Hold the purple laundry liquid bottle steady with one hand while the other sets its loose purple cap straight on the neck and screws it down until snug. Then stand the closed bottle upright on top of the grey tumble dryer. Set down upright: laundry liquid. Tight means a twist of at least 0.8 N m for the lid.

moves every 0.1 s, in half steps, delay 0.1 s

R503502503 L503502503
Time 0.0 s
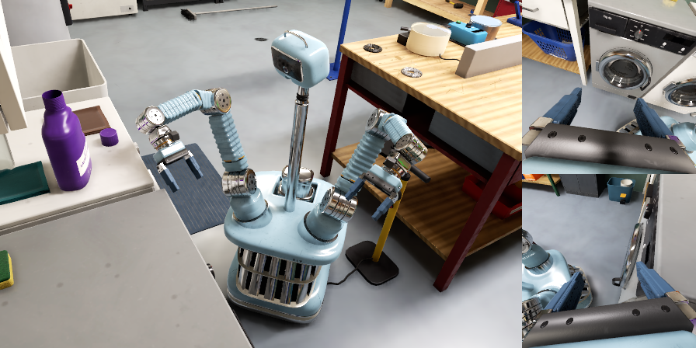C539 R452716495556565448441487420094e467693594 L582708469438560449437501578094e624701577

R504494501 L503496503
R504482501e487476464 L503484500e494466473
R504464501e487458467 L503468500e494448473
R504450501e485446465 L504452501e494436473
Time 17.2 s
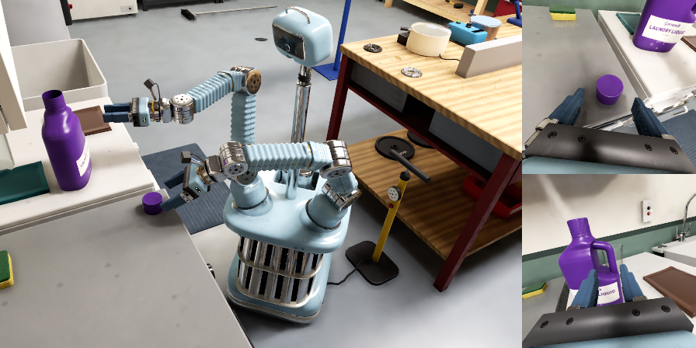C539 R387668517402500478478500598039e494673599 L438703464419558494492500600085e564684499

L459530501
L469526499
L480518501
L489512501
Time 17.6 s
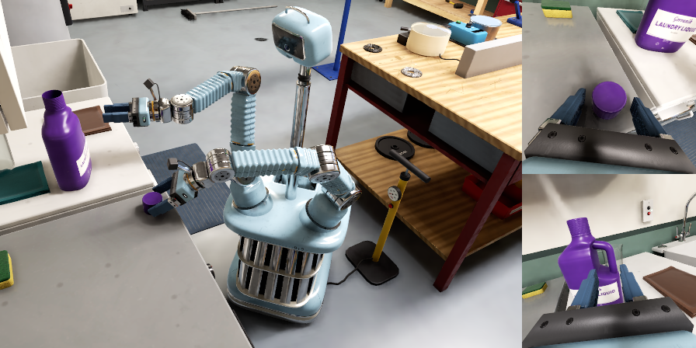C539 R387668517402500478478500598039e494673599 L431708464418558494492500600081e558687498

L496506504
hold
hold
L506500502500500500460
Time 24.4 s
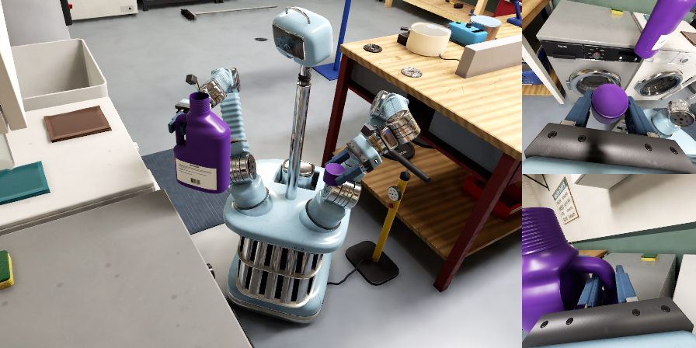C539 R450659486470500404405506530026e476686621 L559681473422557473467500594057e620676567

R622494472497460495500 L576496517499494499500
R622496472497460495500 L577496515500494500500
R623496470498460493500 L577496515501494499500
R622496472498460493500 L576496517501494499500
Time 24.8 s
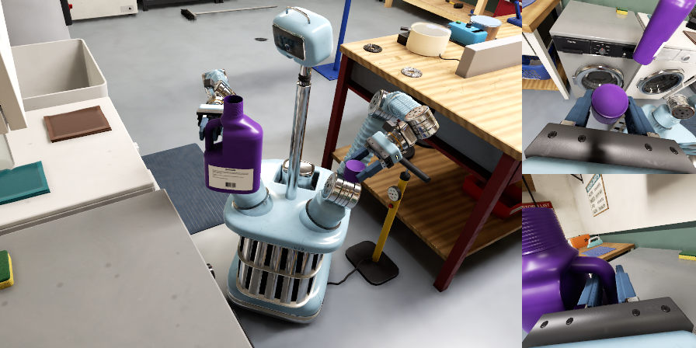C539 R476659480500501400400505500026e464686615 L575679477424557469463500593057e620679572

R622496472498460493500 L575496516
R622498475498460493500 L576496517500494500500
R623498476500460492500 L576498517500494500500
R625498477501460493500 L576498520500494500500
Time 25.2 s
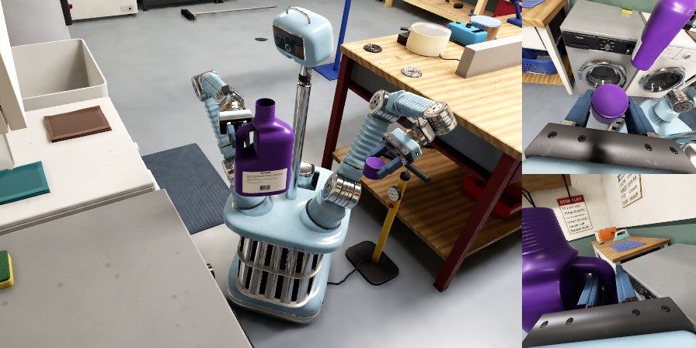C539 R499660475527500404404505473026e457684605 L590678480425557466459500591057e621680574

R623502479501460493500 L552506525501496499500
R624510482501460493500 L515520532501496499500
R615524485501464493500 L486526531
R606544490502468494500 L479522524
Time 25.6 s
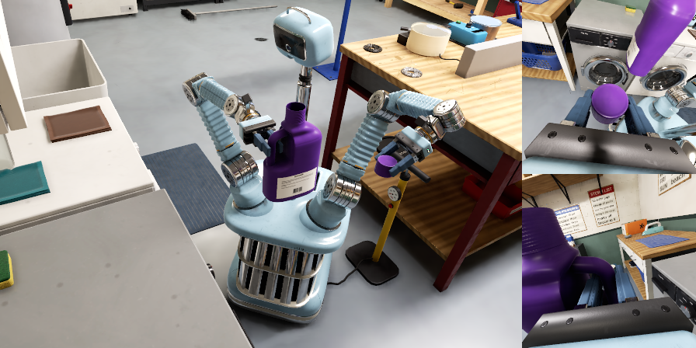C539 R521662470551500414414506449026e452680590 L594681485426557464457500590057e620682580

R596566492502474494500 L485514514
R588580495502478494500
R578584497502480494500
R575586497502480494500e513486434
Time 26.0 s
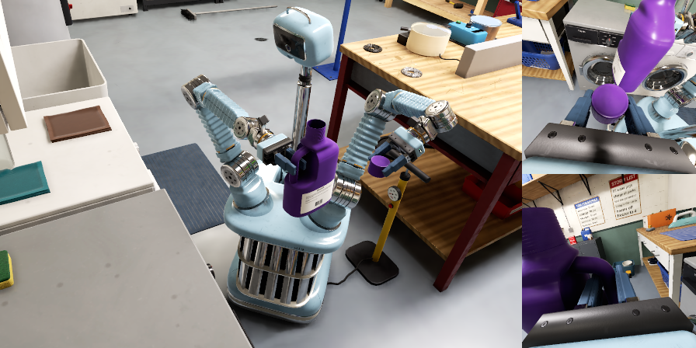C539 R537676467565500424424505435026e455677580 L592682487426557465457500590057e620683582

R576586496502482494500 L503502503
R575586494504482493500
R572584494505482494500
R572584497505480497500
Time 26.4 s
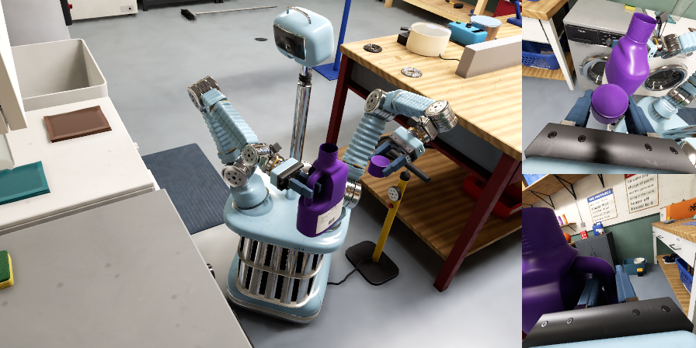C539 R550694464575499433434505425026e466672570 L592682487426557465457500590057e620683582

R571582496505482497500
R569584492504482496500e633484431
R563576492504482496500
R556566494505484497500
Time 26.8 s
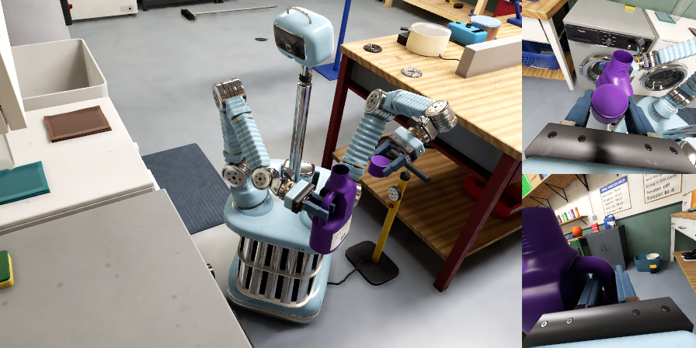C539 R562709462582500442442505418026e482668563 L592682487426557465457500590057e620683582

R542548498507488495500
R528530498505492494500
R516512501
hold
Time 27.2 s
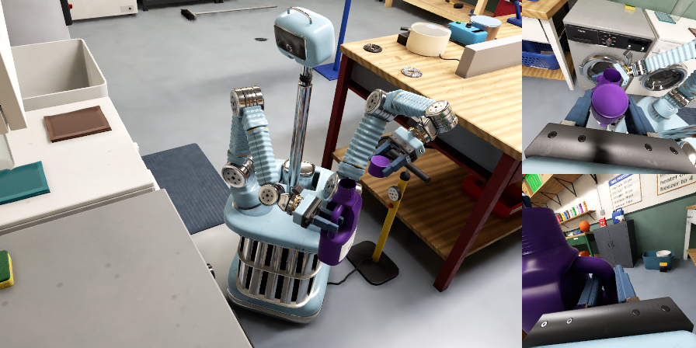C539 R569719461586501449449505414026e499669553 L592682487426557465457500590057e620683582

hold
hold
L489500498492500503500
L471500493483500507500
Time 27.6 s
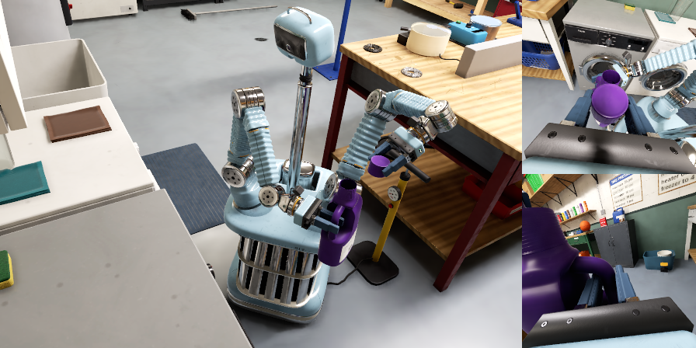C539 R569719461586501449449505414026e499669553 L591682486426556464457501590057e620683583

L451498489474500511500
L440496486468500515500
L434496484466500518500
L437498484466500518500
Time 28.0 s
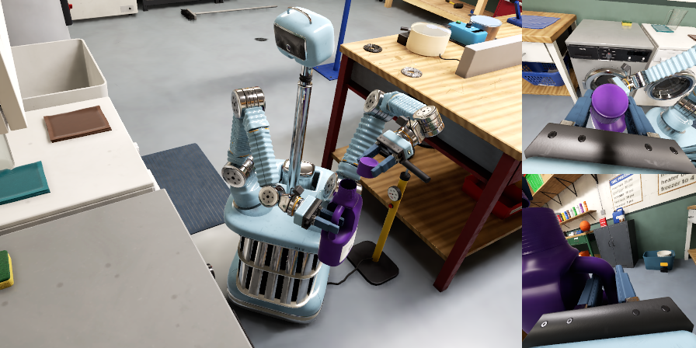C539 R569719461586501449449505414026e499669553 L580682483421542455457515589057e621687588

L451506489471500514500
L468514493481500510500
L486524498490500505500
L497530500
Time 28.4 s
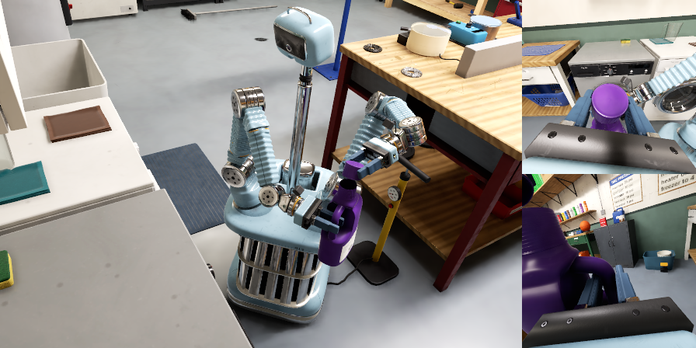C539 R569719461586501449449505414026e499669553 L572684481419529450455524586057e623691592

L500524497
L498514490
L495508485
L493504483
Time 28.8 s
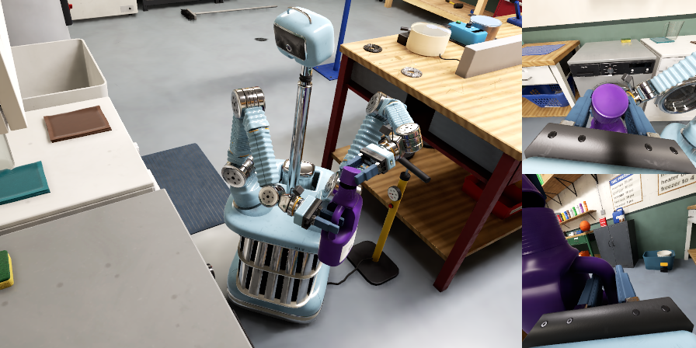C539 R569719461586501449449505414026e499669553 L571687479419529450455524586057e624691591

L494504486503500497500
L495504488507500495500
L497506489515498489500
L497508489523498486500
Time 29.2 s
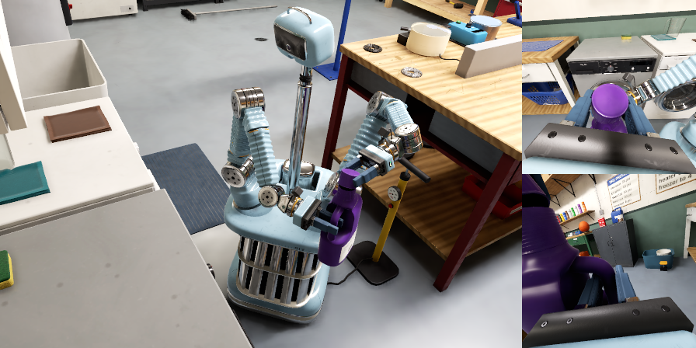C539 R568719460586501448448507415026e499669553 L570688477420536452457520588057e622687587

L495510490527498484500
L495512490527498484500
L498514493526498486500
L501514496523498486500
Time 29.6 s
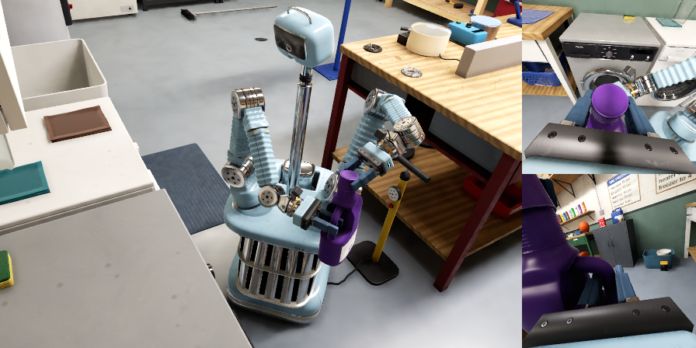C539 R568719460586501448449507415025e498669553 L569689476425552459457510590057e618682582

L503512503516498491500
L506510508
L506506508501500499500
R506494505
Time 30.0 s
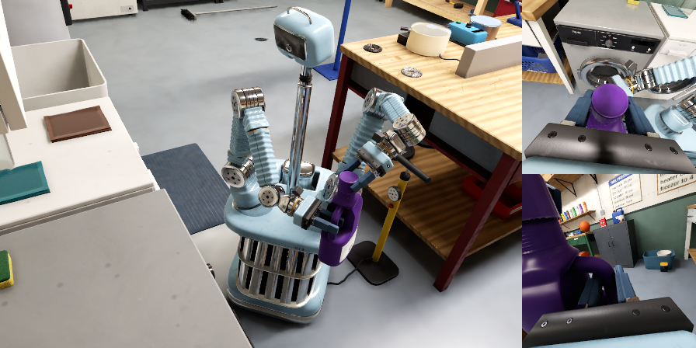C539 R569719461586500449449505414025e499669553 L570691477429560464457503590057e616680579

hold
hold
L504508504499500501509
L506514505
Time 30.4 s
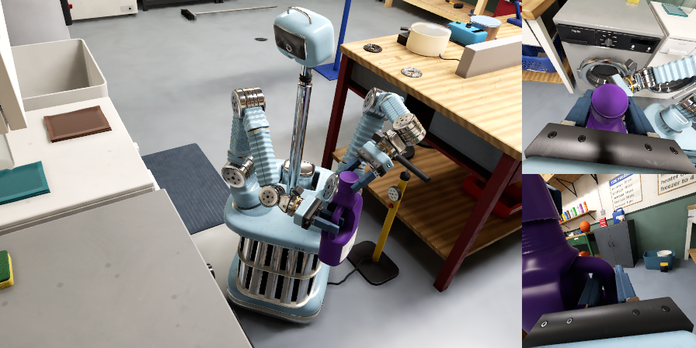C539 R569719461586500449449505414025e499669553 L570691477429560464457503590057e616680579

L506522505501500501500
L504526504
L504522501
L506516502500500500512
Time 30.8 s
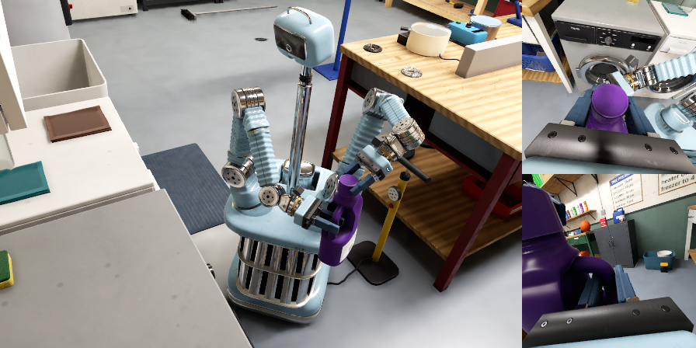C539 R569719461586500449449504414025e499669553 L570695477428560464457502590057e616681580

hold
L503506503500500497500
L503504503506498487500
L506506502513498474500
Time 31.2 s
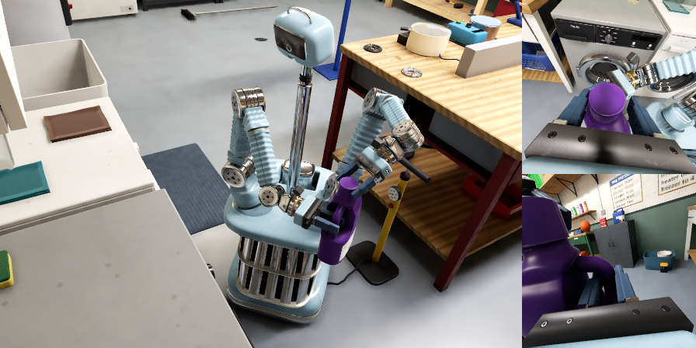C539 R569719461586500449449504414025e499669553 L570697477430562465457503590069e615680580

L506506502516498466500
L506506502516498464500
L506506502516498464500
L506506502516500464500
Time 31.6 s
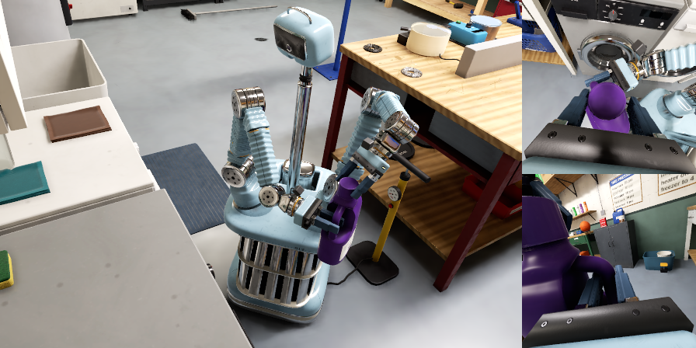C539 R569719461586500449449504414025e499669553 L571697478445579471456503590069e612677576

L506508502518500465500
L507508504519498463500
L507506504518498462500
L506506505516500464500
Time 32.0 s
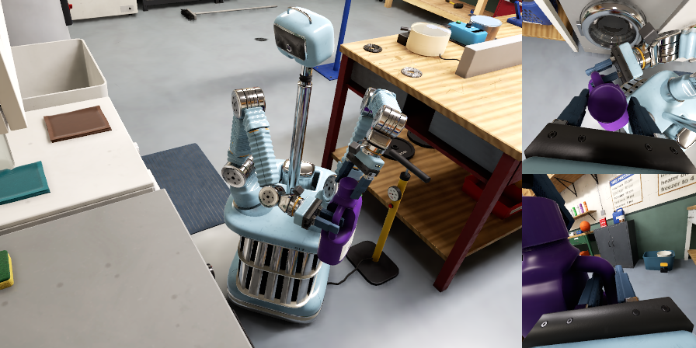C539 R569719461586500449449504414025e499669553 L571698478470594483456503590069e609673565

L506506505516500464500
L509506505518498465500
L509508505519498463500
L510508506516504466500
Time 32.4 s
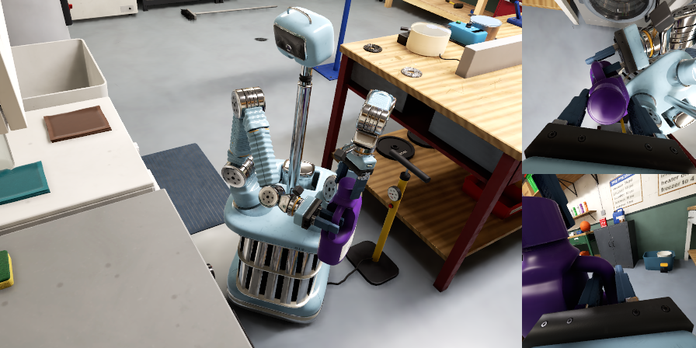C539 R569719461586500449449504414025e499669553 L572698478491599493456503590069e608671558

L507506504510530477500
L507502504505556488500
L504504504504574496500
L504504504503574500500
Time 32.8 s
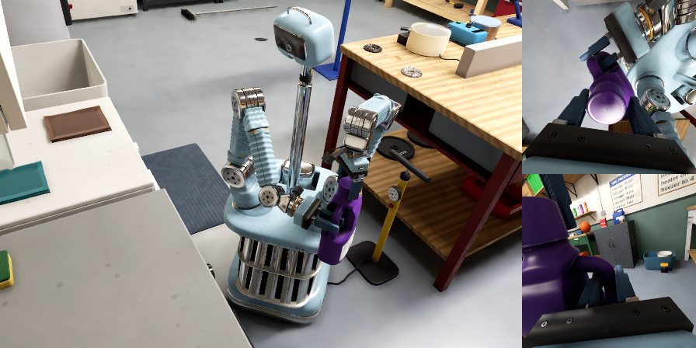C539 R569719461586500449449505414025e499669553 L572698478504600499486502599069e609670549

R506496502505500497500 L504504504503550500500
L504504504
hold
R503496503 L504504504500500500460
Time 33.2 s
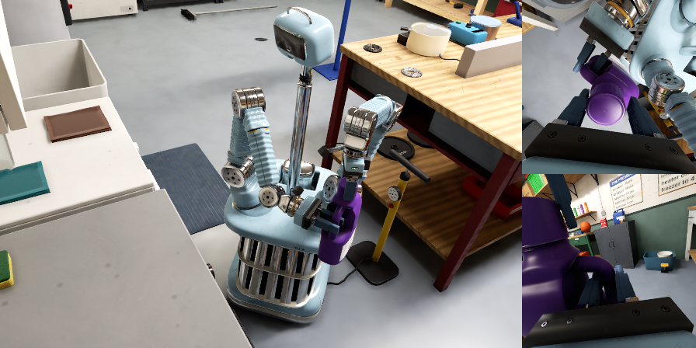C539 R569719461586500450450505414025e499669553 L572699478504600499509501600069e610670548

L506504502500500500460
L506504505500500500460
L506504505500500500490
L506502505500504500490
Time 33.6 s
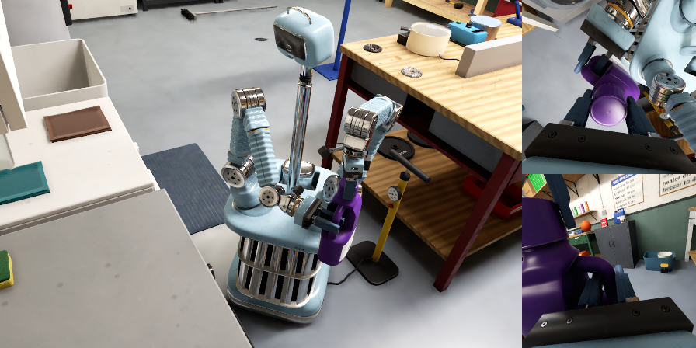C539 R570719461587500450450503413025e499669553 L572699478504600499509501600059e610670548

L506502505501526499490
L506504505501554499500
L506504505504584498500
L506504505505606497500
